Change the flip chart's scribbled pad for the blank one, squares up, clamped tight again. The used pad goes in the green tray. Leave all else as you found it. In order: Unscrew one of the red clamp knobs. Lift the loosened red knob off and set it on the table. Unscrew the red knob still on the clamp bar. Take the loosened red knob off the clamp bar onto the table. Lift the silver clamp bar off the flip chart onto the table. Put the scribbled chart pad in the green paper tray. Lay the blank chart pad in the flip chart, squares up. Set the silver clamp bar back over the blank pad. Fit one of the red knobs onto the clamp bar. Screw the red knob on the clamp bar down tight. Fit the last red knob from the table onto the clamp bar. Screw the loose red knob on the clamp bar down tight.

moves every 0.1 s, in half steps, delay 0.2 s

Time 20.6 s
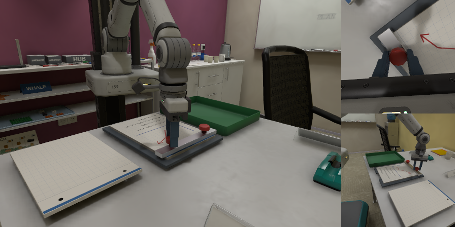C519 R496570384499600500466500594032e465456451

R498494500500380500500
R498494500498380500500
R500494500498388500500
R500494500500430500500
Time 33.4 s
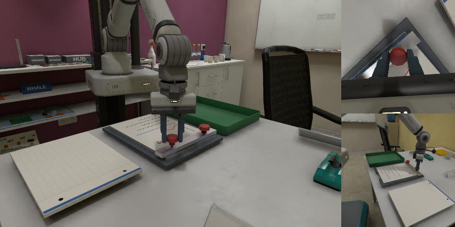C519 R496569383500600500402500482032e465455452

hold
R502482498500520500500
R502468494500544500500
R505468486500570500500
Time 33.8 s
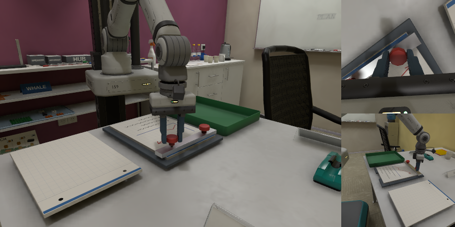C519 R496569384500600500402500480032e465455452

R510478479500590500500
R512488473500598500500
R514492469500598500500
R514496467500600500500
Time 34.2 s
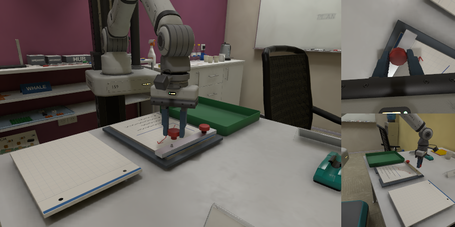C519 R498563380499600500406500535032e465454452

R514498465500600500500
R514502465500600500500
R514504467500600498500
R514512469500600498500
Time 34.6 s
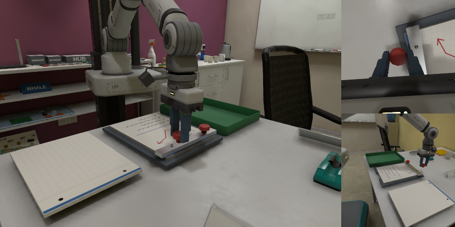C519 R501562373499600500455499589032e466461449

R512520473500600500500
R507530482500600500500
R505534490500600500500
R502532496500600500500
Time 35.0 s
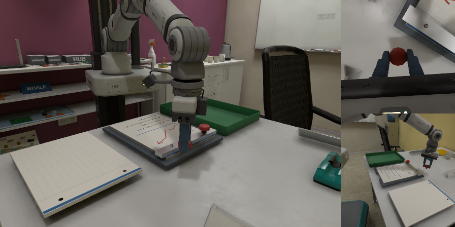C519 R504566366500600501528499596032e468471445

R500530498500596500500
R500534500500572500500
R500536500500544500500
R500532500500520500500
